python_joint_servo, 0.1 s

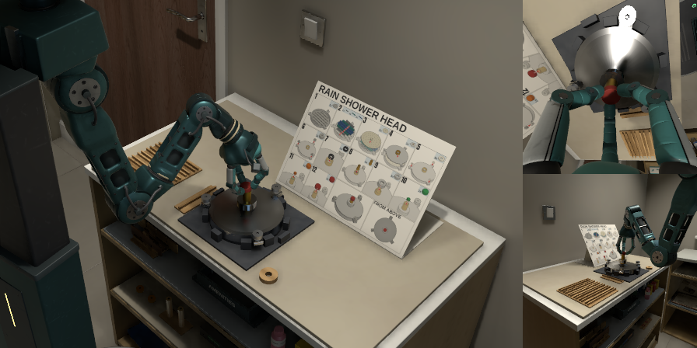R joints 23 8 133 -24 -97 -154, 398 -184 138, 14 -8 -99, -50 86 -14, 22, tips 0 -18 151, 18 10 152, -17 10 151. Torso joints 675. Base. Camera -667 -927 1171, 66 43 -61, 57 -82 3
arm.servo_j([0.398, 0.135, 2.321, -0.413, -1.693, -2.687])
arm.gripper.move(0.022)
arm.move_thumb(0.000, -0.018, 0.151)
arm.move_index(0.018, 0.010, 0.152)
arm.move_middle(-0.017, 0.010, 0.151)
torso.move(0.675)
base.move(0.000, 0.000, 0.000)

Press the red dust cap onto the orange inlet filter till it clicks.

arm.servo_j([0.399, 0.137, 2.309, -0.414, -1.687, -2.685])
arm.gripper.move(0.007)
arm.move_thumb(0.000, 0.003, 0.140)
arm.move_index(-0.010, -0.005, 0.133)
arm.move_middle(0.010, -0.002, 0.135)
base.move(0.000, 0.000, -0.001)
